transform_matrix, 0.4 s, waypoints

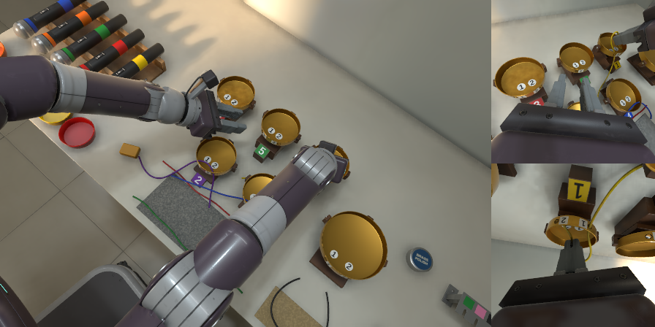R 791 -164 109, 64 1 -77, -32 91 -25, 3. L 694 44 128, 71 -42 -57, -51 -86 0, 30. Camera 401 -199 749, 34 22 -91, 71 -69 10
right matrix: -0.702 -0.321 0.636 0.791 -0.405 0.914 0.015 -0.164 -0.586 -0.247 -0.772 0.109; gripper: 0.003
left matrix: 0.487 -0.508 0.711 0.694 -0.289 -0.862 -0.417 0.044 0.824 -0.002 -0.566 0.128; gripper: 0.030

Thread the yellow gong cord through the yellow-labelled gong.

right matrix: -0.702 -0.321 0.636 0.794 -0.405 0.914 0.015 -0.167 -0.586 -0.247 -0.771 0.112; gripper: 0.000
left matrix: 0.486 -0.509 0.711 0.694 -0.289 -0.861 -0.419 0.044 0.825 -0.002 -0.566 0.128
